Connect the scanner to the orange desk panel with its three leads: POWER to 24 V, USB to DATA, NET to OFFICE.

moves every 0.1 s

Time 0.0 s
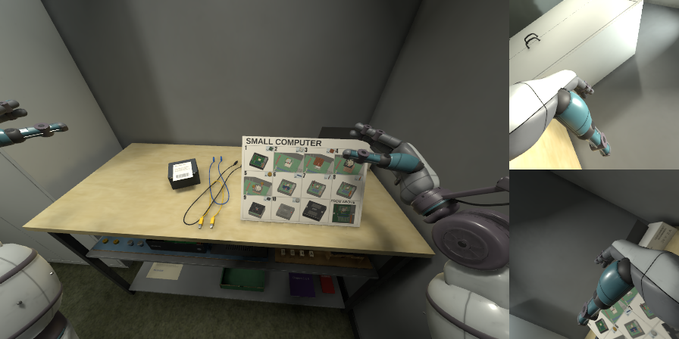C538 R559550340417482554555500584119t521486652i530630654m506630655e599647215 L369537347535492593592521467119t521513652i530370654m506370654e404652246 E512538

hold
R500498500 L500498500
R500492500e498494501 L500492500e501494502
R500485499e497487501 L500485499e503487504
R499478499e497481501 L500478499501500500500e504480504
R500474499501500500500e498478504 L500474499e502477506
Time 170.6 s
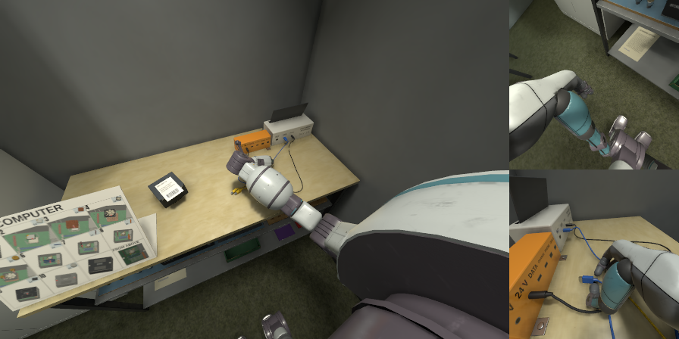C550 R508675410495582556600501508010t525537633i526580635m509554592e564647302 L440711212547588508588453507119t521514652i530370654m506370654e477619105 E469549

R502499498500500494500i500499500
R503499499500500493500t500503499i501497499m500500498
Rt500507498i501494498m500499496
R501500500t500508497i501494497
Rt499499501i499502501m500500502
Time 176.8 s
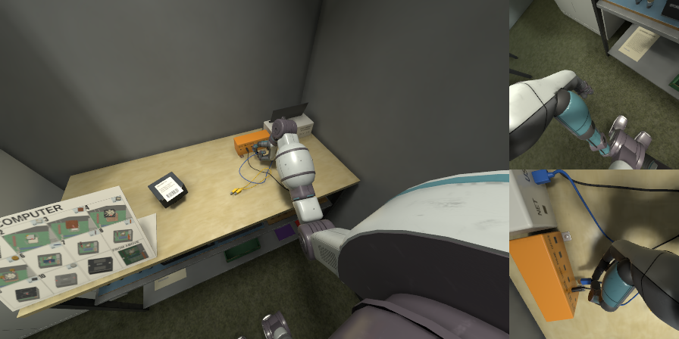C550 R500660418417544534540590481000t523545634i528566636m509556579e552649300 L440711212547588508588453507119t521514652i530370654m506370654e477619105 E469549

R500501505494501519500i502492495
R500502507494501519500t502511495i502491495
R499503507495501516500t502510495i501492495e493499502
R498504506497501511500t502511495i501491495
R499503503499501506500i501490494
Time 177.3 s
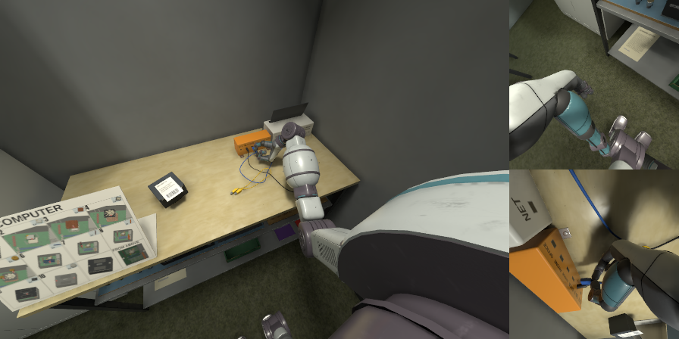C550 R499661421408523533514595473000t524545634i528566636m509556579e552648300 L440711212547588508588453507119t521514652i530370654m506370654e477619105 E469549

Rt501508496i501493496
Rt501506497i501495497
R500500500
hold
hold
hold
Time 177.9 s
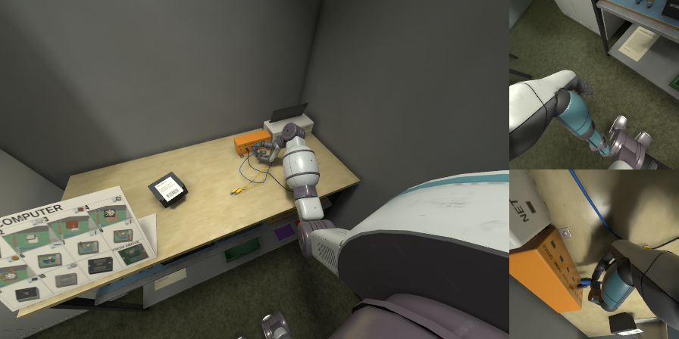C550 R499661421408522533514595473000t524545634i528566636m509556579e551649300 L440711212547588508588453507119t521514652i530370654m506370654e477619105 E469549

hold
R500502502499498500500
R499504504499497500500
R499505506499496500500t501507497
R499505506499496499500
R500502504
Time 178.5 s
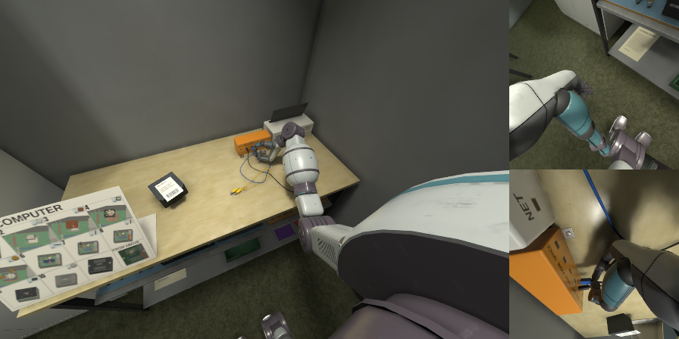C550 R499663423407523529515595472000t524545634i528566636m509556579e552647304 L440711212547588508588453507119t521514652i530370654m506370654e477619105 E469549

R500501501
hold
Ri501494497
Rt501508496i501493496
R500501501t501507497i500494497
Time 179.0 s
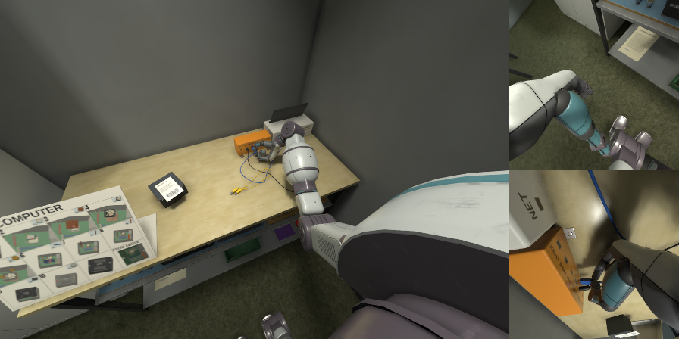C550 R498663423407524528516595472000t523545634i528566636m509556579e552646305 L440711212547588508588453507119t521514652i530370654m506370654e477619105 E469549

R499502501t502508496i501493496
R499502502t502509495i502492495
R498502503t502510495i502491495
R498502504t502512494i502490494
R498502505t502513493i502489493
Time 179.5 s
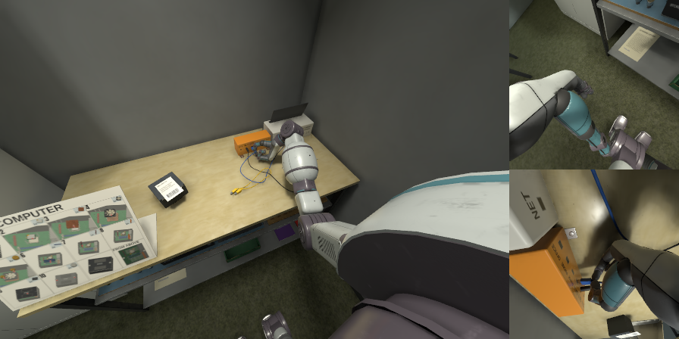C550 R498663425407525528517594472000t524545634i528566636m509556579e552646306 L440711212547588508588453507119t521514652i530370654m506370654e477619105 E469549

R498502504
hold
Rt502514493i500488493
hold
hold
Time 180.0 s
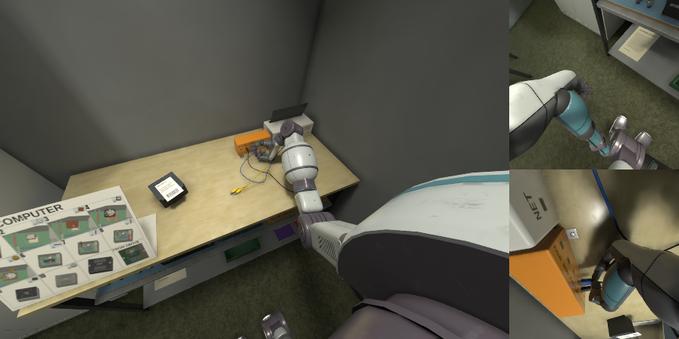C550 R498663425407525528517594472000t522545634i528566636m509556579e552646306 L440711212547588508588453507119t521514652i530370654m506370654e477619105 E469549

hold
hold
hold
R498501501
R499501499
R500501498500502501500
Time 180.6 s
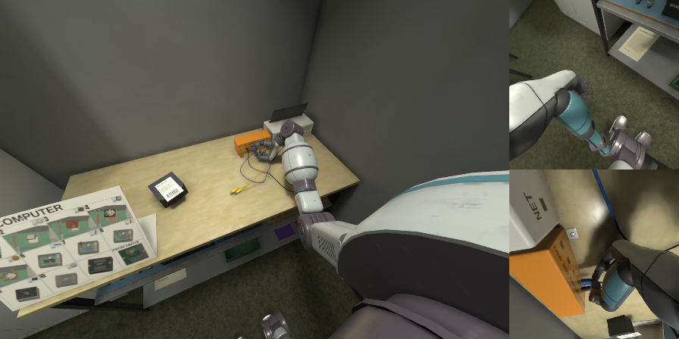C550 R498663425407525528517595472000t522545634i528566636m509556579e552646306 L440711212547588508588453507119t521514652i530370654m506370654e477619105 E469549

R500501498500503501500
R500501499500503501500
hold
hold
hold
R501501500500500499500
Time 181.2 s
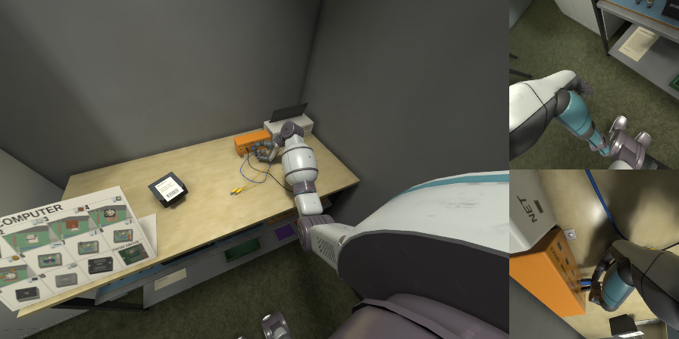C550 R498663424408524531515595472000t523545635i528566636m509556579e551647304 L440711212547588508588453507119t521514652i530370654m506370654e477619105 E469549

R502500500501500497500
R501500501
R500500503t503512494i502490494
R499500504t502509496i501493496
R498500504t502508496i501494496
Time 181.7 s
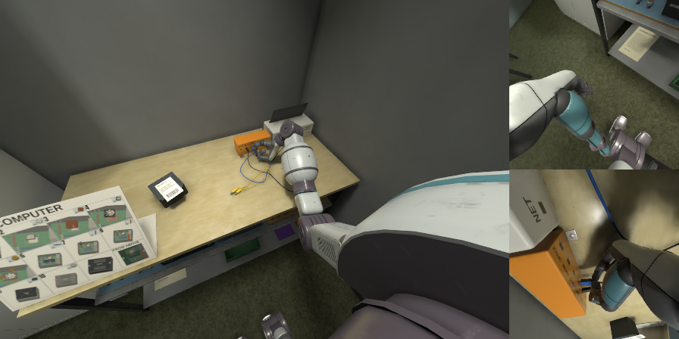C550 R499663425409526531518594472000t522545635i528566636m509556579e552646305 L440711212547588508588453507119t521514652i530370654m506370654e477619105 E469549

Rt503509496i502493496
Rt503510495i502492495
Rt503511495i502490495
Rt503512494i501489494
Rt503513493i502488493
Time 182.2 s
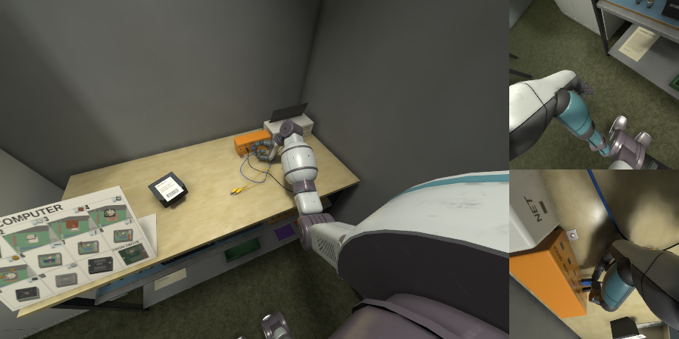C550 R498663425409526531518594472000t522545634i528566636m509556579e552646305 L440711212547588508588453507119t521514652i530370654m506370654e477619105 E469549

Rt504514493
hold
Rt503514493
hold
hold
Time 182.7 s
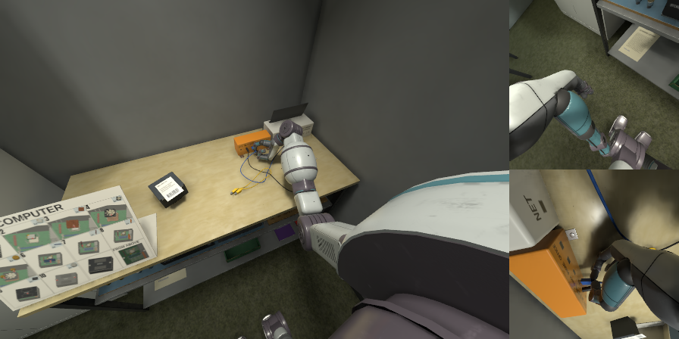C550 R498663425409527531518594472000t523545634i532566637m509556579e552646306 L440711212547588508588453506119t521514652i530370654m506370654e477619105 E469549

R500502503502500499500
R499503504502500497500
R498503505502500496500
R498503505502499497500
R498503505502499498500
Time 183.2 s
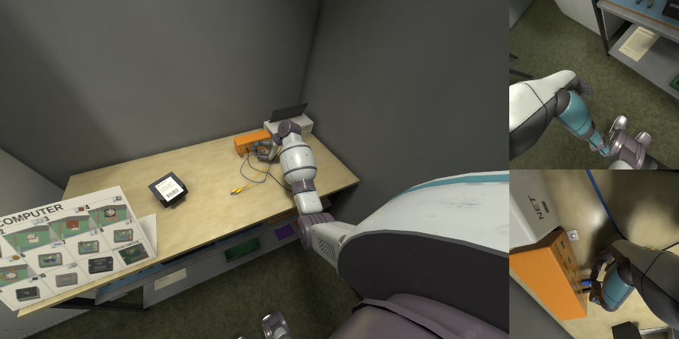C550 R498664426410531532523594474000t522546634i532566637m509556579e552646306 L440711212547588508588453506119t521514652i530370654m506370654e477619105 E469549

hold
hold
R499502503499500503500
R499502502498500506500
R499502502
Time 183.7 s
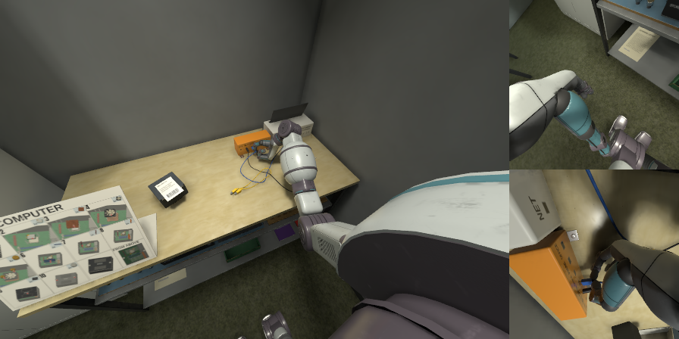C550 R499663426410529532521594473000t522546634i532566637m509556579e552646306 L440711212547588508588453506119t521514652i530370654m506370654e477619105 E469549

Rt504512494
hold
hold
hold
R498503501500500503500
R498503499499500504500
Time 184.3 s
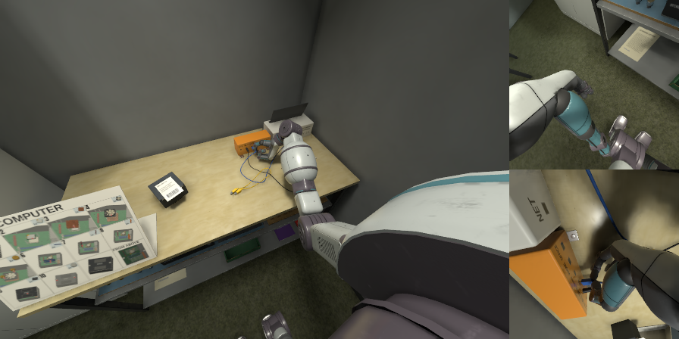C550 R499663426409528531520594473000t522545634i533566637m509556579e552646306 L440711212547588508588453507119t521514652i530370654m506370654e477619105 E469549

R498504499498501506500
R498504499498502507500
R498504499498502506500
hold
R497505499
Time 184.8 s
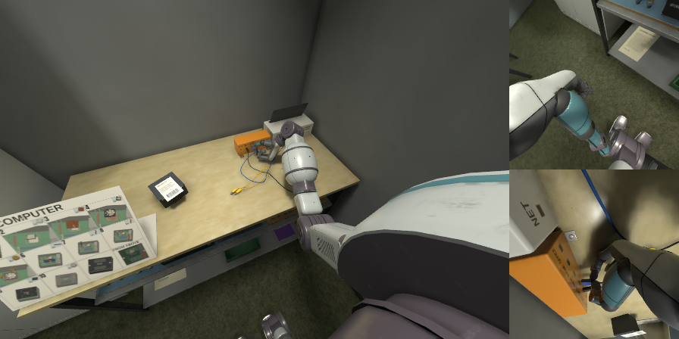C550 R499663426409525532515594471000t522545635i533565637m509556579e551646305 L440711212547588508588453507119t521514652i530370654m506370654e477619105 E469549

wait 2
R498502499500501502500
R499500499
R500499498500501502500
R500498497
Ri497490493
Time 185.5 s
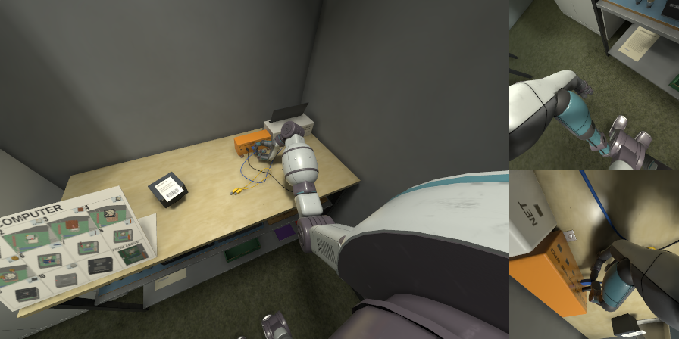C550 R499662425409525533515594471000t522545635i532565637m509556579e551647303 L440711212547588508588453507119t521514652i530370654m506370654e478619105 E469549

Rt503509496i497493495
Rt503508496i498494495
Ri501494496
hold
hold
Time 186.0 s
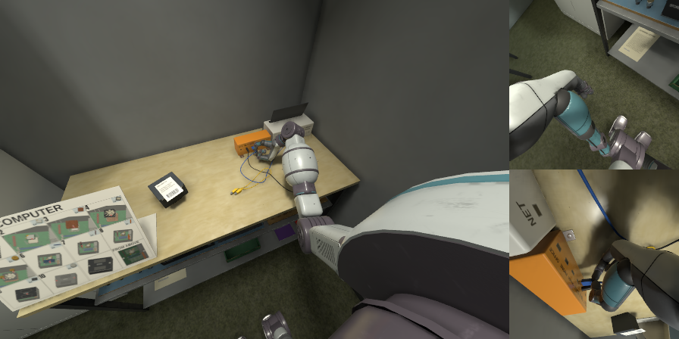C550 R499662424409523533514595471000t522545634i528566637m509556579e551647303 L440711212547588508588453507119t521514652i530370654m506370654e477619105 E469549

hold
hold
R499502500500502496500
R498504500500504493500
R498503499500504494500
hold
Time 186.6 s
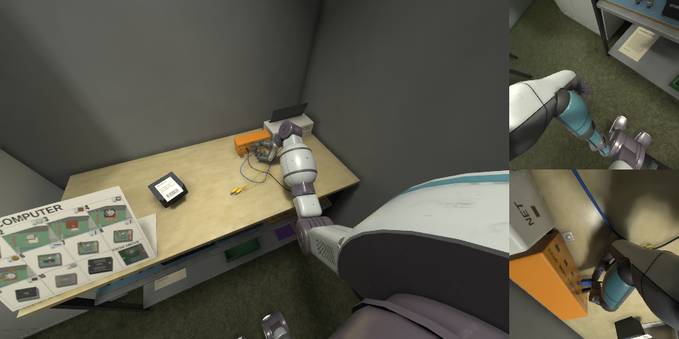C550 R499663424411529536518594470000t522545634i528566637m509556579e550648302 L440711212547588508588453507119t521514652i530370654m506370654e477619105 E469549

R500500500
hold
hold
hold
R500499501
R499499502
